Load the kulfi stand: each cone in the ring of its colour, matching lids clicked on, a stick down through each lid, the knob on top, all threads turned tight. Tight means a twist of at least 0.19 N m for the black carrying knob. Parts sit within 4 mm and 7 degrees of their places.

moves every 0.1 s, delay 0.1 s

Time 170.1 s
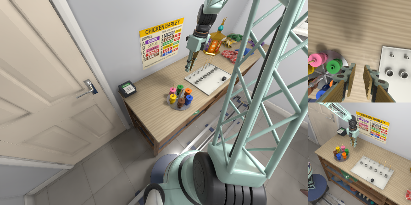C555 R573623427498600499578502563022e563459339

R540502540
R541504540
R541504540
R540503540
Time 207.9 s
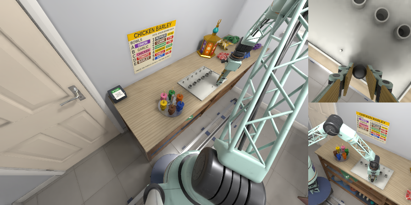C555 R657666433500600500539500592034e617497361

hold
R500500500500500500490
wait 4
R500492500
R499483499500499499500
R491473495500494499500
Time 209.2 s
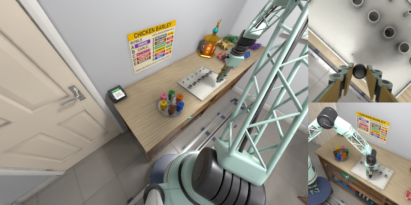C555 R648652428501600502522498598033e610485355

R459481477498481501500
R458483478498481501500
R458484478498482501500
R457485478498482502500
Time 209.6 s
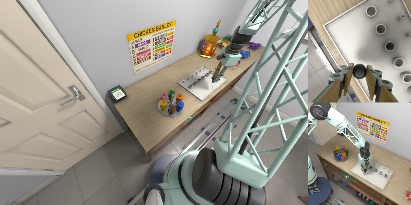C555 R633645420502600502498498600033e599473347

R457485477498482502500
R457486477498481502500
R457487477498481501500
R457487478498482501500
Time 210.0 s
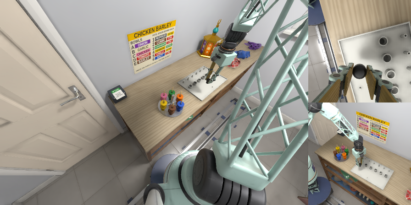C555 R612638409502600501467499594033e587463339

R456487478499482502500
R456488477498482502500
R457488477498482502500
R456488478498481502500
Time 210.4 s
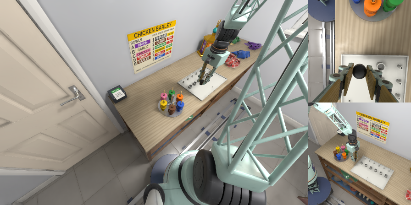C555 R593632399502600501443500582033e576454330

R456488477499481502500
R456488477499482502500
R457489477499482501500
R456490478498482502500
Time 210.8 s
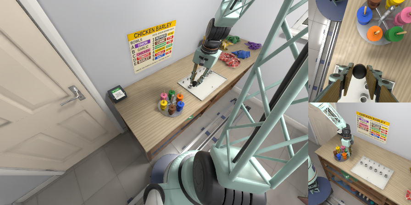C555 R575627389502600502423500564033e565448320

R456490477498482502500
R456490477498481502500
R456491477499481502500
R456493478499482502500
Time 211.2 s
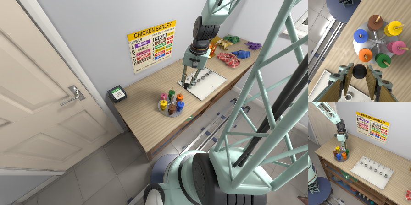C555 R556623379502600501408501540033e555443311

R458495479498483502500
R464498482498485502500
R471502485498488502500
R481505490499492503500
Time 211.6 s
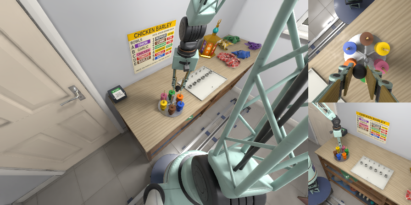C555 R540621371502600501402502517033e547440303

R489506495499495502500
R496505498
hold
R500500501500500501500
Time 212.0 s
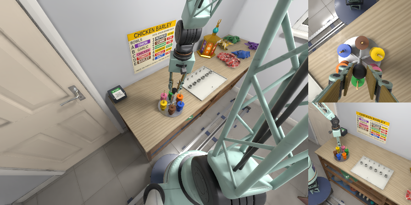C555 R536623368501600500401501511033e545440303

hold
hold
R500507500
R500513500
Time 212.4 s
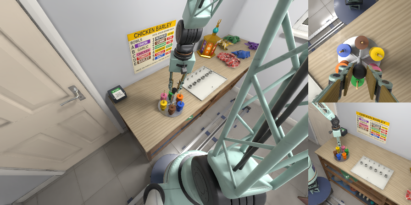C555 R536623369500600500401500511033e545440304

R500514500
R501510499
R500508500
R500508501
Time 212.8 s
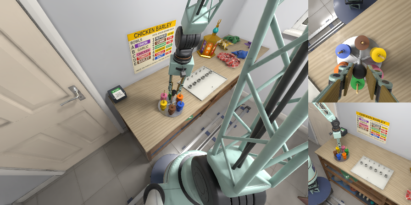C555 R536628368500600500401500511033e544442309

R500505500
hold
hold
R501504500500517500500
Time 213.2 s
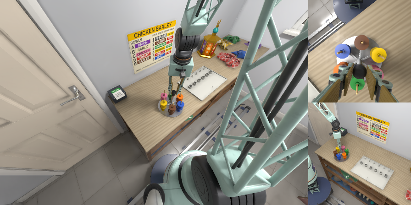C555 R536629368500600500401500511033e544442310

R501503500500534500500
R501503500500541500500
R501503500500541500500
R501503500500541500500
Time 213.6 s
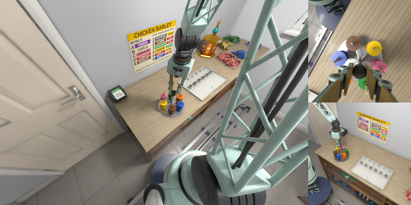C555 R536629369500600500416500555033e544442310

R501503500500541500500
R501503500500542500500
R501503500500542500500
R501503500500542500500
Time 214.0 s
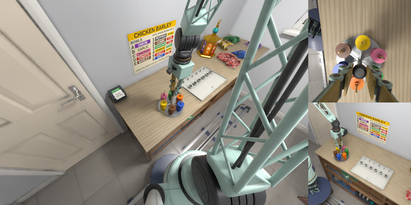C555 R536629369500600500463500593033e544442310

R502503500500541500500
R502503500500541500500
R501503499500541500500
R501503499500541500500
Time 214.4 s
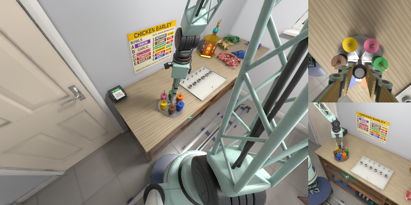C555 R536629369500600500523500597033e544443310

R501503499500542500500
R502503499500542500500
R501503499500542500500
R501503499500541500500
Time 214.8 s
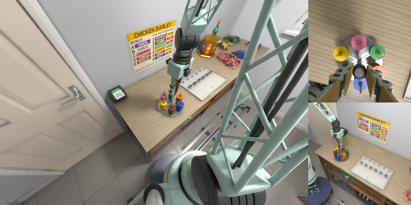C555 R536629369500600500570500571033e544443310

R501503499500541500500
R501503499500542500500
R501503499500542500500
R501503499500541500500
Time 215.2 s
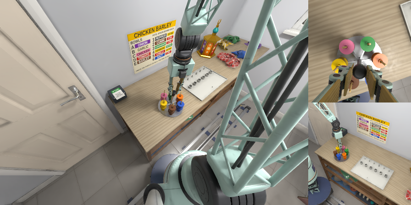C555 R536629369500600500600500510033e544443310

R501503499500541500500
R501503499500542500500
R501503499500542500500
R500503499500541500500
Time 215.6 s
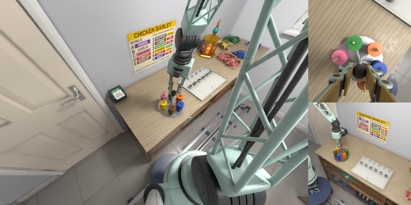C555 R536629369500600500587500451033e544443310

R500503499500541500500
R500503499500541500500
R500503499500541500500
R500503499500542500500
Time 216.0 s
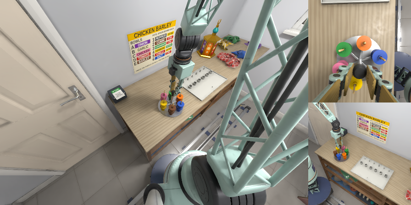C555 R536629369500600500543500410033e544443310

R500502499500542500500
R500502499500542500500
R500502500500541500500
R500502500500541500500
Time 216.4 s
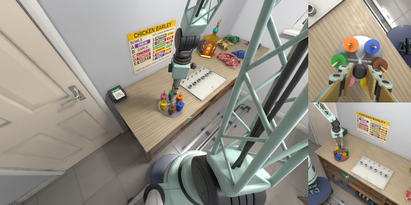C555 R536629369500600500490500400033e544443310

R500502500500541500500
R500502500500541500500
R500502500500542500500
R500502500500542500500
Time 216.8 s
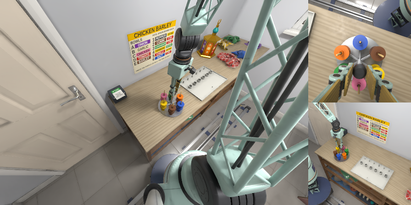C555 R536629369500600500429500429033e544443310

R500502500500537500500
R500502500500521500500
hold
hold
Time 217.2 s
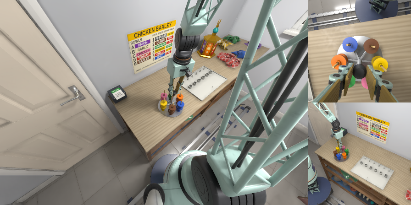C555 R536629369500600500407500464033e544443310

R501502500500500500512
hold
hold
hold
hold
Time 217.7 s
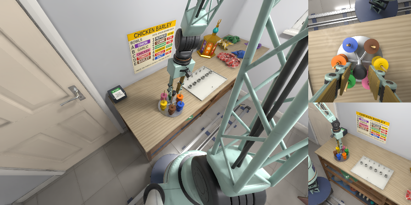C555 R536630368500600500407500464046e544443311

R499499500500488500500
R499499500500471500500
R500499500500461500500
R501499500500459500500
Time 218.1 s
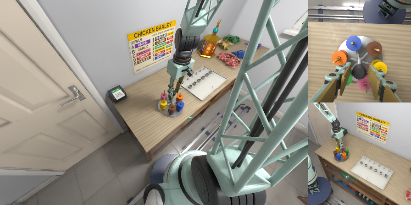C555 R536630368500600500420500440046e544443310

R500500501500459500500
R500500500500459500500
R500500500500459500500
R500500500500459500500
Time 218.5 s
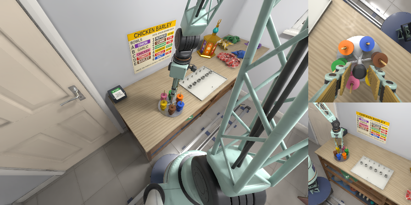C555 R536630368500600500470500405046e544443310

R500500500500459500500
R500500500500459500500
R500500500500459500500
R500500500500459500500
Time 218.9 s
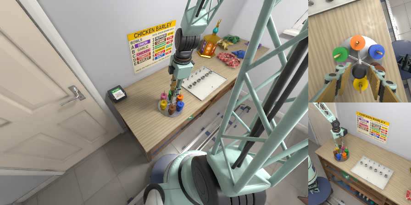C555 R536629368500600500531500405046e544443310

R500500500500459500500
R500500500500459500500
R500500500500459500500
R500500500500459500500
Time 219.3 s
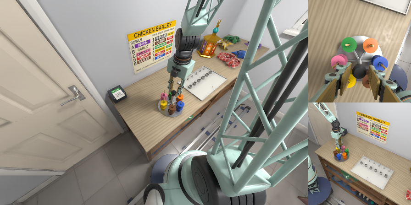C555 R536630368500600500581500441046e544443310

R500500500500459500500
R500500500500459499500
R500500500500459499500
R500500500500459500500
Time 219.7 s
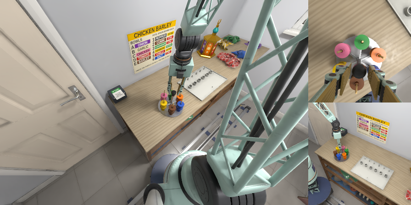C555 R536629368500600500600500499046e544443310

R500500501500459500500
R500500500500459500500
R500500500500459500500
R500500500500459500500
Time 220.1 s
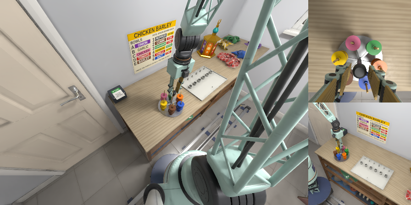C555 R536629369500600500586500550046e544443310

R500500500500460500500
R500500500500459500500
R500500500500459500500
R500500500500459500500
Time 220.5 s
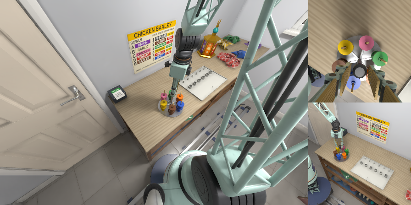C555 R536630369500600500534500594046e544443310

R500500500500459499500
R500500500500459499500
R500500500500459500500
R501500500500459500500
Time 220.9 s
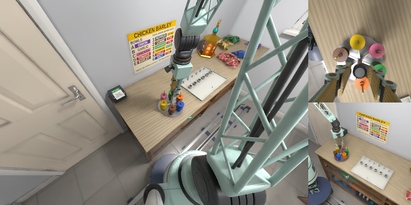C555 R536629368500600500473500596046e544443310

R500500500500459500500
R499500500500461500500
R500500500500475500500
R500500500500491500500
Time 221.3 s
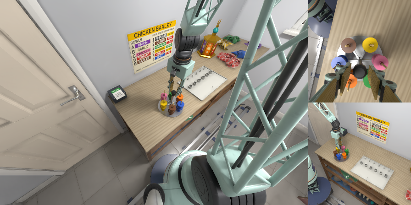C555 R536629368500600500424500565046e544443310

hold
R500500500500500500480
hold
hold
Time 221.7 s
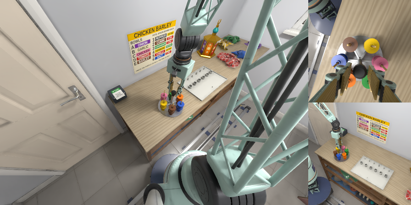C555 R536629368500600500422500563044e544443310

hold
R501500500500502500500
R501501500500516500500
R500501500500532500500
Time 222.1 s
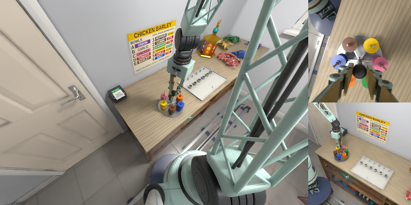C555 R536629369500600500423500564034e544443310

R500502500500540500500
R500502500500542500500
R501503500500542500500
R501503500500541500500
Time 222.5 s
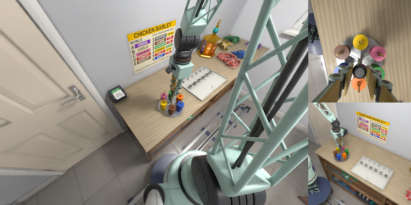C555 R536630369500600500473500596034e544443310

R501503500500542500500
R500503499500542500500
R500503499500542500500
R501503500500542500500
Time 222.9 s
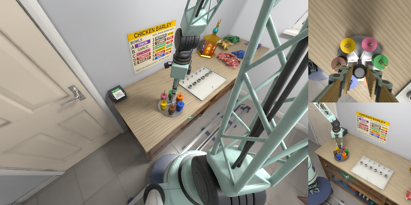C555 R536630369500600500534500594034e544443310

R501503500500542500500
R501502500500542500500
R500502499500541500500
R500502499501541500500
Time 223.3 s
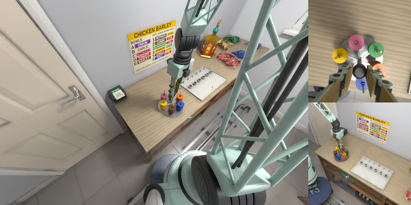C555 R536630369500600500582500557034e544443310

R500502500500542500500
R501502500500542500500
R501502500500542500500
R500502499500542500500
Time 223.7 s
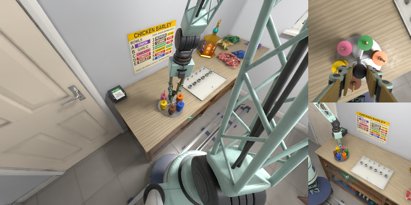C555 R536630369500600500600500499034e544443310

R500502500500542500500
R500502500500542500500
R501502500500542500500
R500502500500542500500
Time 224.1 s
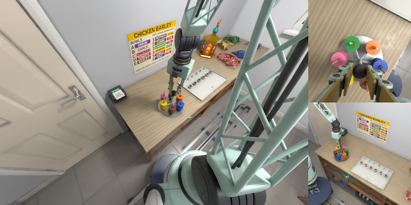C555 R536630369500600500580500440034e544443310

R501502500500542500500
R501502500500542500500
R500502500500542500500
R500502499500541500500
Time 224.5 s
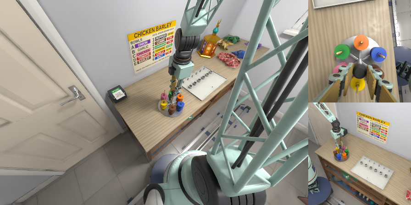C555 R536630369500600500531500405034e544443310

R500502500500541500500
R501502500500542500500
R501502500500542500500
R500502499501542500500
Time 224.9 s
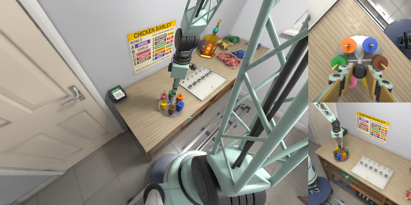C555 R536630369500600500470500405034e544443311

R500502499500542500500
R501502500500542500500
R501502500500542500500
R500502500500538500500
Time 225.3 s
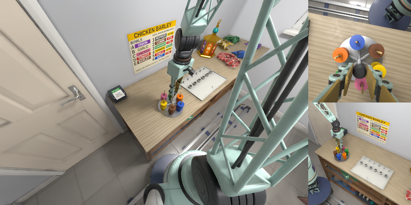C555 R536630369500600500420500440034e544443311

R500502499500523500500
hold
hold
R500502500500500500512
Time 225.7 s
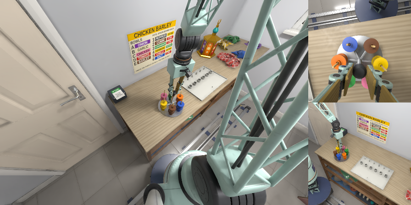C555 R536630369500600500407500464034e544443310

hold
hold
hold
hold
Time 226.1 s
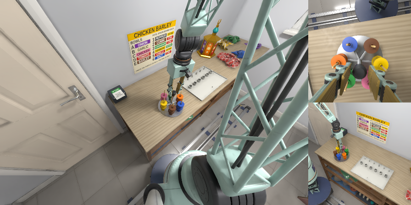C555 R536630368500600500407500464046e544443311

R500499500500490500500
R500499500500473500500
R500499500500462500500
R500499500500459500500
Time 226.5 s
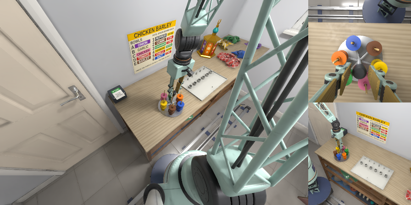C555 R536630369500600500419500441046e544443311

R500499500500459500500
R500500500500458500500
R500501500500458500500
R500500500500459500500
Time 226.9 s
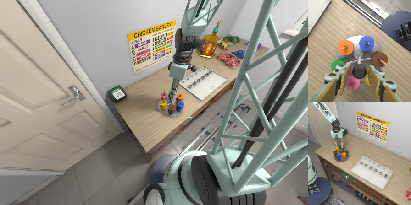C555 R536630369500600500469500405046e544443310

R500500500500459500500
R500500500500459500500
R500500500500459500500
R500500500500459500500
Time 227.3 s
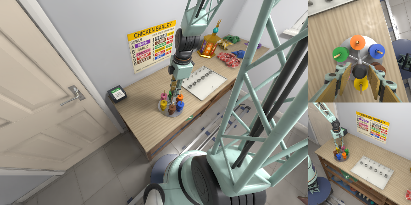C555 R536630368500600500530500405046e544443310

R500500500500460500500
R500500500500459500500
R500500500500459500500
R500500500500459500500
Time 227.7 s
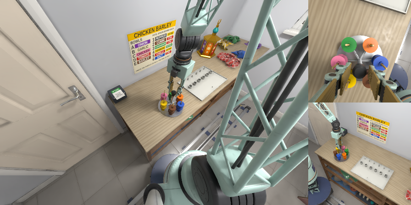C555 R536630368500600500575500434046e544443310

R500500500500459500500
R501500500500459500500
R500500500500459500500
R500500500500459500500
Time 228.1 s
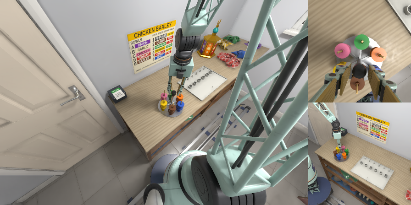C555 R536630368500600500600500497046e544443310

R500500500500459499500
R500500500500459499500
R500500500500459500500
R501500500500459500500
